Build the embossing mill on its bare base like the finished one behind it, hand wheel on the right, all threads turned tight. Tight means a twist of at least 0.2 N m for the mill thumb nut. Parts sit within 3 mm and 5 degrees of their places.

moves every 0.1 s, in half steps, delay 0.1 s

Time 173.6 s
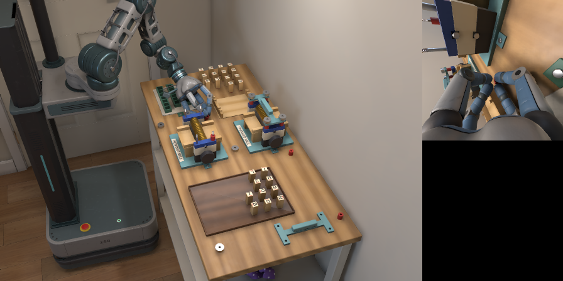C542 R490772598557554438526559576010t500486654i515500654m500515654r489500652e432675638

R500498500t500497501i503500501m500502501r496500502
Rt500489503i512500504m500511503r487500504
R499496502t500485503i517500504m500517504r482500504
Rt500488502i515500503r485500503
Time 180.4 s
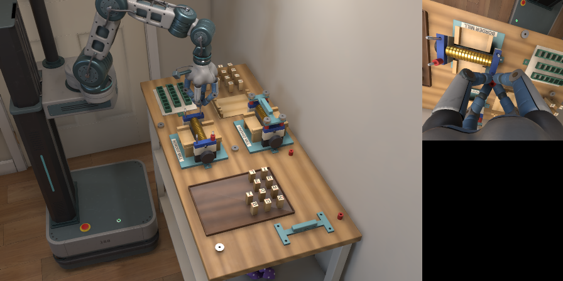C542 R485742577495600497523504597009t500486656i514500656m500514656r486500656e421655589

R500524500
R498532499
R500538500t500509496i484500491m500483491r517500491
R500530500t500503498i494500497m500494497r506500497
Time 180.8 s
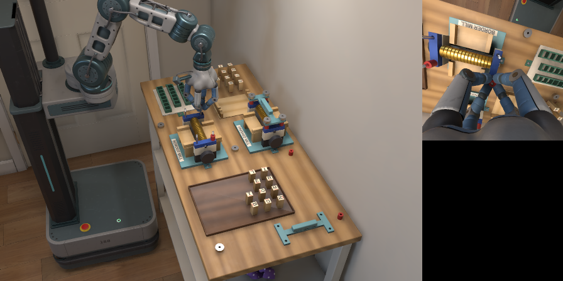C542 R485747577495600497523504597009t500486656i514500656m500514656r486500656e422655589

R500520500t500499500i501500500m500501500r499500500
R500508500501500498500t500497500i503500500m500503500r497500500e499506493
Rt500497500i503500500m500503500r497500500
hold
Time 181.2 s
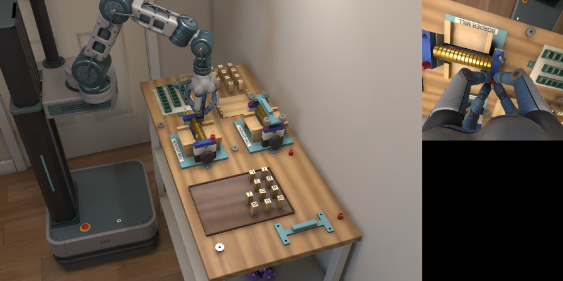C542 R486751577496600497523504597014t500483656i517500657m500516657r483500657e423656588

Ri502500500m500503500r497500500
Rt500498500i503500500m500503500r497500500
R500488500t500498501m500503500
R500464500t500498501
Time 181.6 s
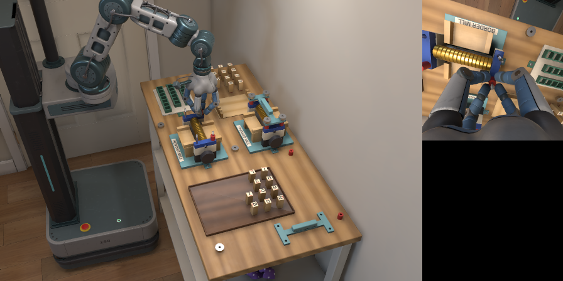C542 R486751577496600497523504597020t500481656i519500657m500519657r480500657e423657588

R487440506500498500500t500494501i507500501m500507501r494500501
R464424516501494498500
R438428527503488497500
R419442535503484497500t500498500i502500500m500502500r498500500
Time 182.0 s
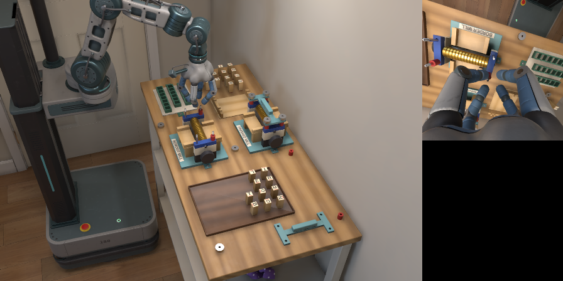C542 R481739579497600497521503598031t500475657i525500658m500525658r475500658e417653589

R422462533503484497500
R435474528503486497500
R456482519503490499500
R471490512502494501500
